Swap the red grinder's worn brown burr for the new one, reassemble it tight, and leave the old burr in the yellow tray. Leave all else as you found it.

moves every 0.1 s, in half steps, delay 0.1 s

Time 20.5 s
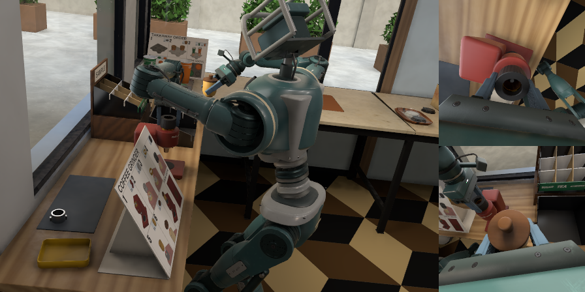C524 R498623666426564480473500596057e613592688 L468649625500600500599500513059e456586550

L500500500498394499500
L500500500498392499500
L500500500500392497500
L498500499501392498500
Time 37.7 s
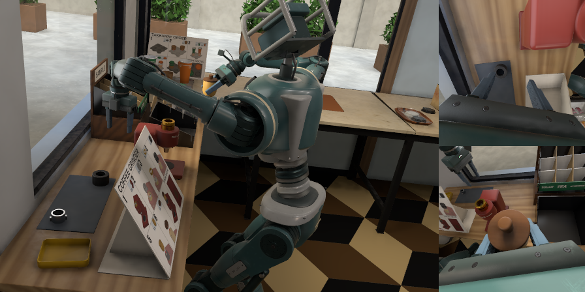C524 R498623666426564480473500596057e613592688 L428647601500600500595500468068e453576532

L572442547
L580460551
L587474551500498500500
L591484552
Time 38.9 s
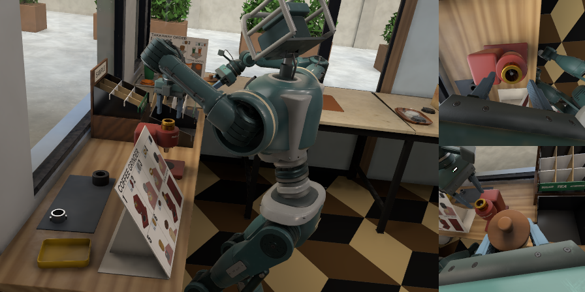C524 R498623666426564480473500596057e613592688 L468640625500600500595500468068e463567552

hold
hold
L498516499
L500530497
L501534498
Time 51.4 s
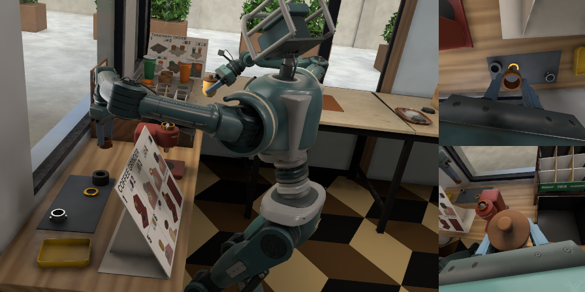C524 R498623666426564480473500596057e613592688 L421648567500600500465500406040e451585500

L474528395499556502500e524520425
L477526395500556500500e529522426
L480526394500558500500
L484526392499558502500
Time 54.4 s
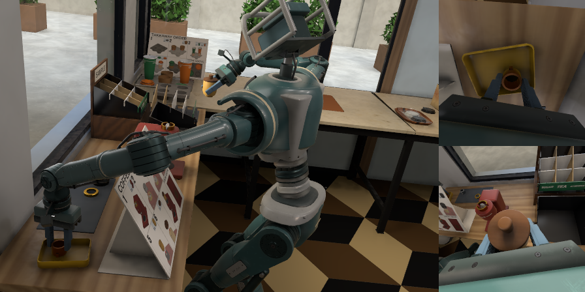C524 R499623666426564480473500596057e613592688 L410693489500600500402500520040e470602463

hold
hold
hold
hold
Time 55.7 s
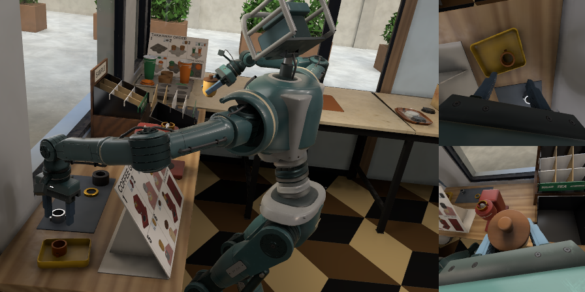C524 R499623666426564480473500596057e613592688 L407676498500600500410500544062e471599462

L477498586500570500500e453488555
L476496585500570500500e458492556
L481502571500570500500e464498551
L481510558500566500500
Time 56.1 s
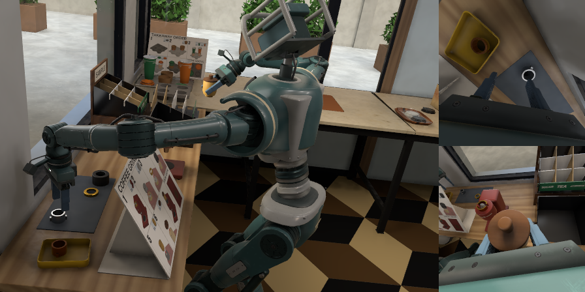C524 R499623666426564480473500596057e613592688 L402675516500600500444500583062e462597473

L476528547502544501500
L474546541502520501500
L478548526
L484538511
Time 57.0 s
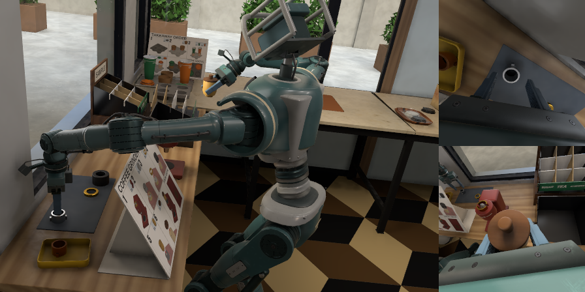C524 R499623666426564480473500596057e613592688 L396686526500600500469500595062e454602487

hold
L500514500
L500528500498500499500
L500534500
L500530500
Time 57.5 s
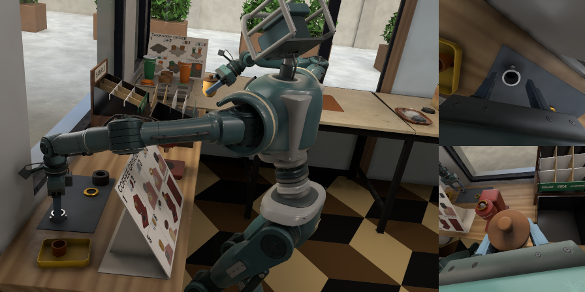C524 R499623666426564480473500596057e613592688 L396690526500600500469501595062e453603488

L501518498
hold
hold
L498498499500500500464
hold
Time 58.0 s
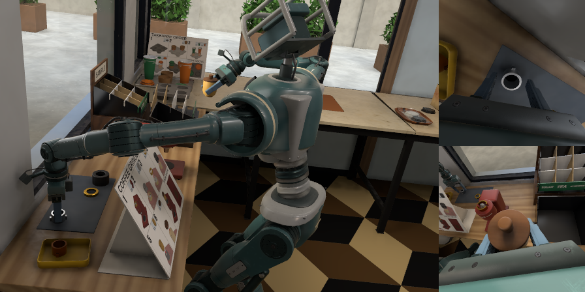C524 R499623666426564480473500596057e613592688 L396693526500600500469501595062e453605489

L500500500
hold
hold
hold
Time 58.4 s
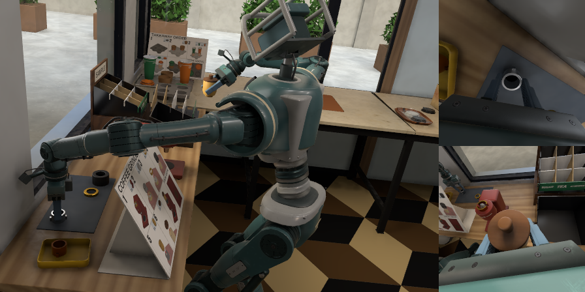C524 R499623666426564480473500596057e613592688 L396693526500600500469501595040e453605489

hold
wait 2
L503478500
L508452503
L510424513
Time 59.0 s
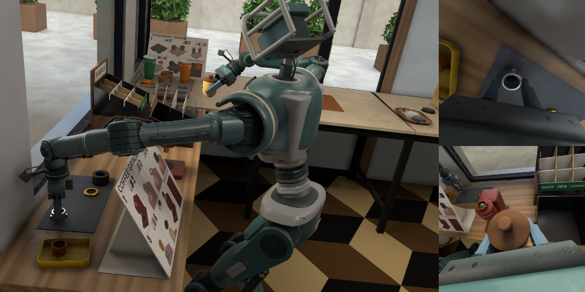C524 R498623666426564480473500596057e613592688 L397690526501600500469501595040e453605488

L515410527500498500500e508454486
L520414546500488500500e500458500
L526428562500478500500
L528442579500474500500
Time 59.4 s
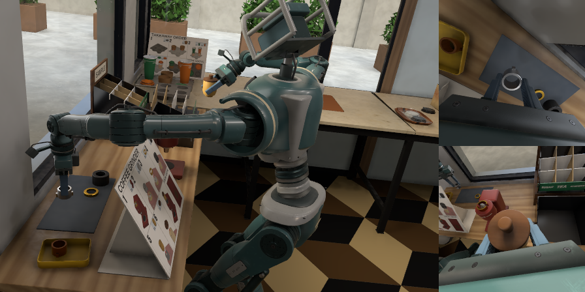C524 R499623666426564480473500596057e613592688 L400672533500600500463500593040e455596485

L529446587500472500500
L528448592500472500500
L528448592501474498500
L532450590501474498500
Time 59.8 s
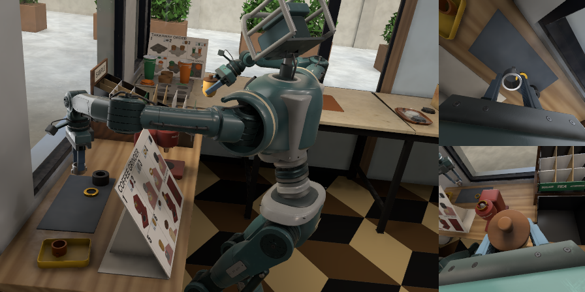C524 R498623666426564480473500596057e613592688 L406661552500600499445500583040e452591492

L535450589500472500500e492468554
L538452589500472500500e492468560
L538452589500474500500e496470562
L541454589501474498500
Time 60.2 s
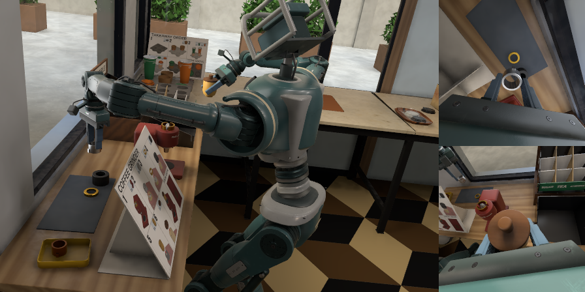C524 R499623666426564480473500596057e613592688 L414650571500600499429500570040e450585504

L545454587501474498500
L547454586500474500500
L550456586500474500500
L555462582500474500500
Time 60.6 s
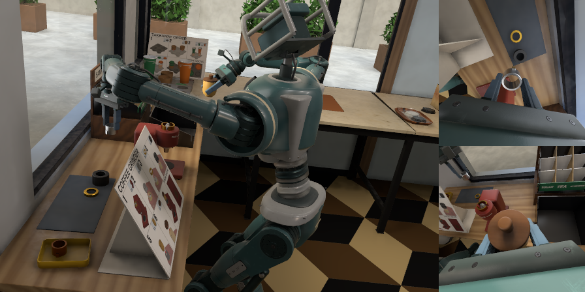C524 R498623666426564480473500596057e613592688 L424641590500600499417501555040e450580518

L562464580502472501500
L570468576502472501500e518470562
L577474571500472500500
L583482563500472500500
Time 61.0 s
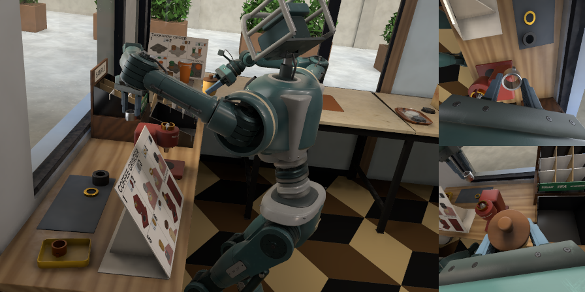C524 R498623666426564480473500596057e613592688 L438633607500600500407500537040e453575532

L589488558501474498500
L592492555501474498500
L590496551500474500500
L579516542500478500500
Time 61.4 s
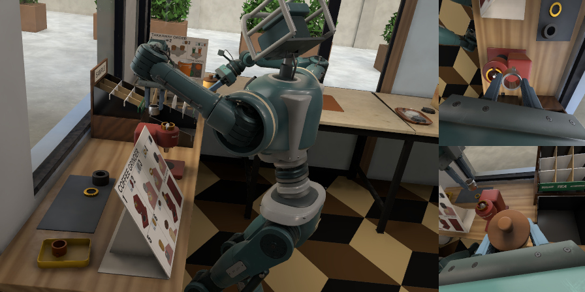C524 R498623666426564480473500596057e613592688 L457631620500600500402500518040e458571543

L559534532500484500500
L531542516500490500500
L512538507
L502522501
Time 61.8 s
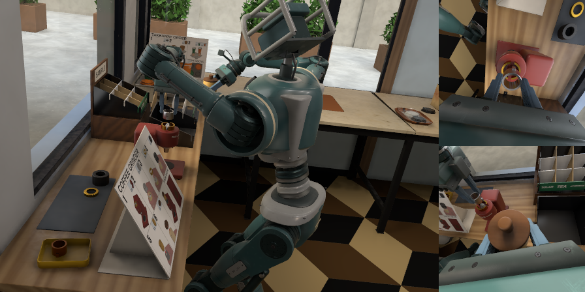C524 R499623667426564480473500596057e613592688 L467638625500600499400500507040e461571551

L500506500
hold
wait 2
L500502497
L502506494500502497500
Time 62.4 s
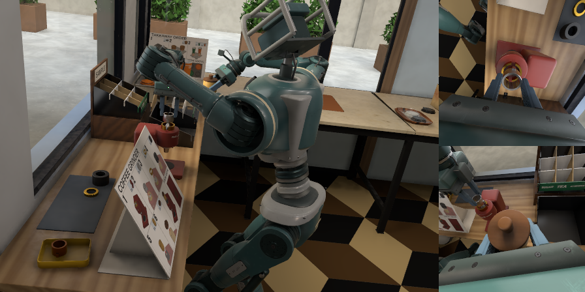C524 R498623666426564480473500596057e613592688 L467640625500600500400500507040e460573551

L501514496e498502499
L500520497
L500522500
L500522500
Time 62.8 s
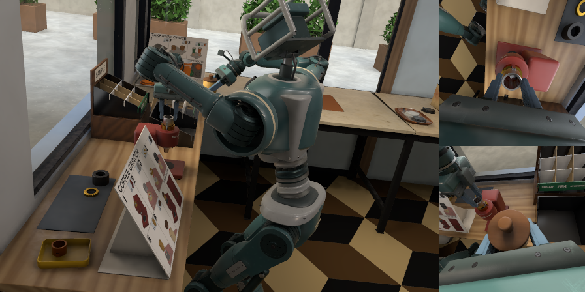C524 R498623666426564480473500596057e613592688 L468643624501600500400501508040e460573551

L500522500
L501520498
L501512498
hold
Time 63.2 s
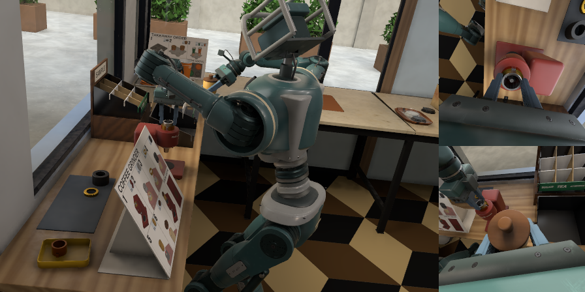C524 R498623666426564480473500596057e613592688 L468647625501600500400501508040e459575551

hold
L500504500500500500526
hold
hold
hold
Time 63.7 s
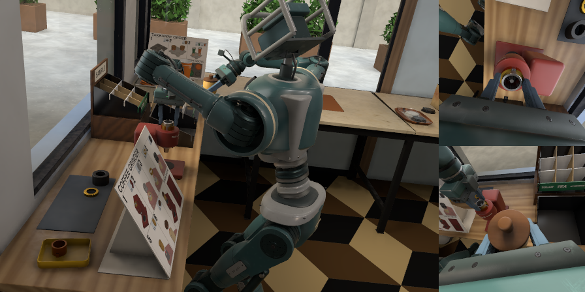C524 R499623666426564480473500596057e613592688 L468648624500600500400500508051e459576551

hold
hold
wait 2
L500478500500494500500
L498454499500486500503
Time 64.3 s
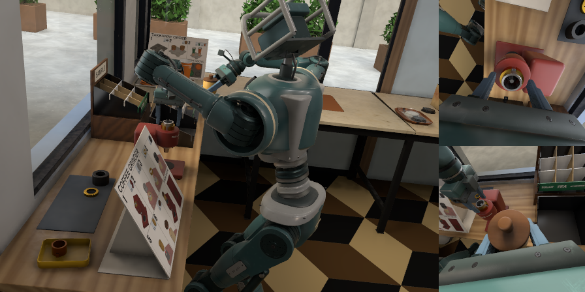C524 R499623666426564480473500596057e613592688 L468648625501600500400501508066e459576551

L490432493500462500500
L480424487498438499500
L455448476498424499500
L434482465498422499500
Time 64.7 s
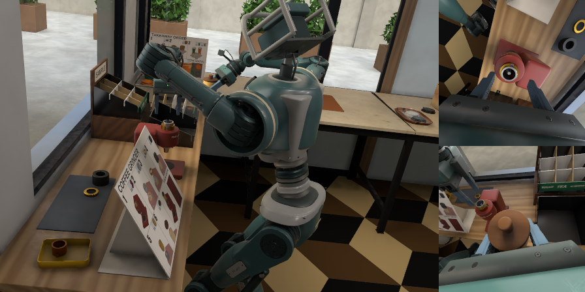C524 R499623666426564480473500596057e613592688 L465635623501600500402501481069e461569549

L418504455500422500500e487492460
L412508451500422500500e487494460
L411514445500424500500
L416526441498424499500
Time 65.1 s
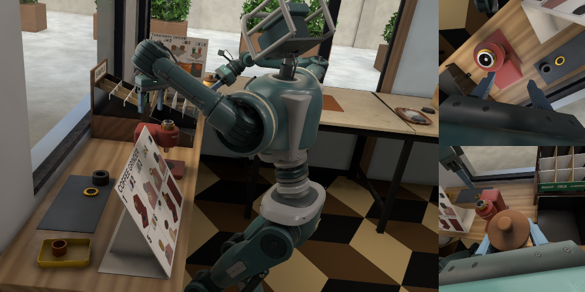C524 R498623666426564480473500596057e613592688 L449634614501600500429501430069e459567540

L426536441498424499500
L438540446499424502500
L448546446499424502500
L454554445500424500500
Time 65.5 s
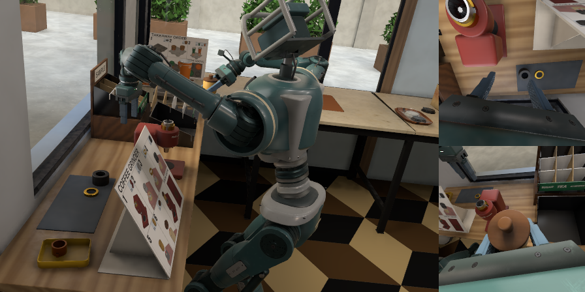C524 R498623666426564480473500596057e613592688 L433641602501600500478500403069e455569532

L458564440500422500500e481532458
L460570437500422500500e478548450
L460570437498422499500e482548454
L459570439500422500500e484550458
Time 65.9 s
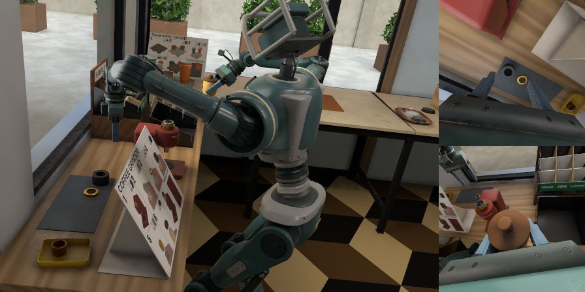C524 R499623666426564480473500596057e613592688 L424654589501600500535500406069e451576523

L459570439499422502500e488546463
L462568438500424500500e489548464
L469562449500428500500e493540472
L476560462500434500500e495532486
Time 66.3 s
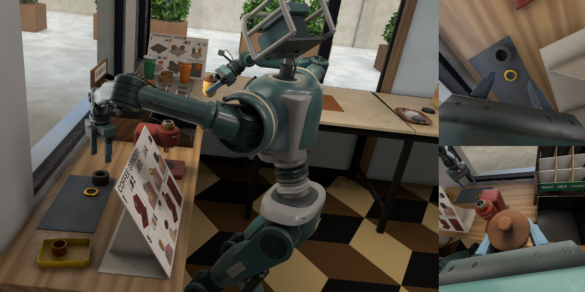C524 R499623666426564480473500596057e613592688 L415669576501600500580500440069e449586514

L482570471500460500500e494540498
L484582478500486500500e495544506
L489572484e496542509
L496550495e498528509
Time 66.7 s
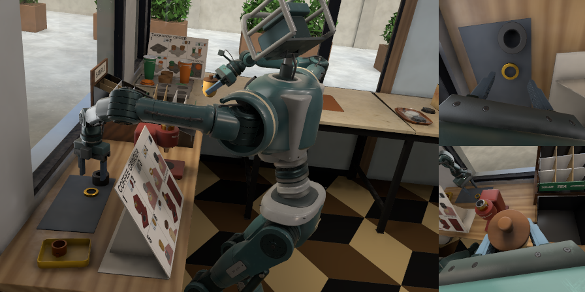C524 R499623666426564480473500596057e613592688 L411684569501600501595499468069e448595513

L500524500
L502508501
hold
hold
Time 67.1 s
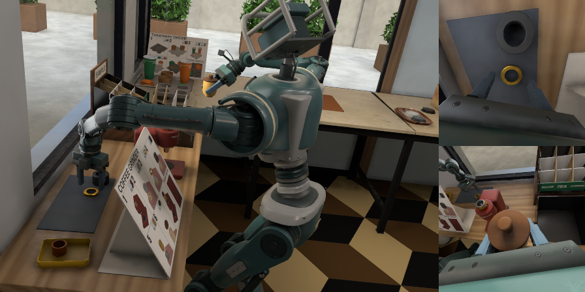C524 R499623666426564480473500596057e613592688 L410691568501600501595500468069e447599514

hold
L500512500
L498526499
L500532500499500502500
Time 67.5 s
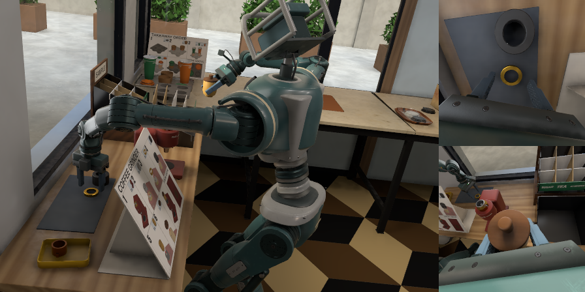C524 R499623666426564480473500596057e613592688 L411693568501600501595499468069e447599514

L499526502
L500514500
L500504500
L500500500
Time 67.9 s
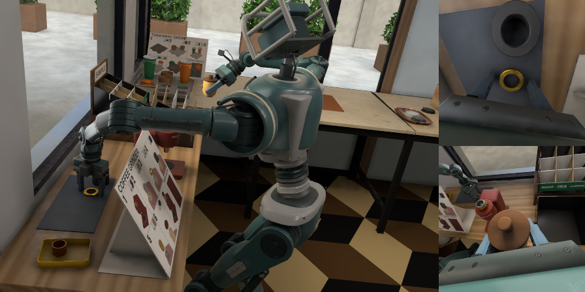C524 R498623666426564480473500596057e613592688 L410697568500600500595500468069e447602516

L500500500500500500465
hold
hold
hold
hold
